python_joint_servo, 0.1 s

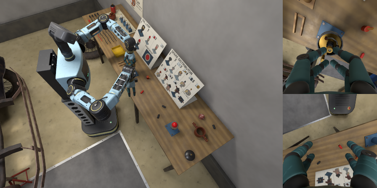R joints 125 53 -114 114 111 -86 -34, 423 -201 221, 0 0 -100, 0 100 0, 84, tips 19 -50 131, 19 50 131, -19 50 131, -19 -50 131. L joints 102 35 -101 98 106 -83 -164, 459 99 155, -9 -8 -99, 70 -71 -1, 13, tips 19 14 131, 19 -15 131, -19 -9 129, -19 8 129. Torso joints 726. Base. Camera 382 -799 1219, 10 48 -87, 98 -19 0
right.servo_j([2.184, 0.922, -1.989, 1.995, 1.931, -1.507, -0.586])
right.gripper.move(0.084)
right.move_thumb(0.019, -0.050, 0.131)
right.move_index(0.019, 0.050, 0.131)
right.move_middle(-0.019, 0.050, 0.131)
right.move_ring(-0.019, -0.050, 0.131)
left.servo_j([1.777, 0.609, -1.759, 1.708, 1.843, -1.452, -2.867])
left.gripper.move(0.013)
left.move_thumb(0.019, 0.014, 0.131)
left.move_index(0.019, -0.015, 0.131)
left.move_middle(-0.019, -0.009, 0.129)
left.move_ring(-0.019, 0.008, 0.129)
torso.move(0.726)
base.move(0.000, 0.000, 0.000)

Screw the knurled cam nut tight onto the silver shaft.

right.servo_j([2.182, 0.921, -1.990, 1.995, 1.929, -1.504, -0.586])
left.servo_j([1.785, 0.618, -1.769, 1.720, 1.834, -1.413, -2.562])
left.gripper.move(0.024)
left.move_thumb(0.019, 0.021, 0.131)
left.move_index(0.019, -0.022, 0.131)
left.move_middle(-0.019, -0.016, 0.130)
left.move_ring(-0.019, 0.017, 0.130)
torso.move(0.727)
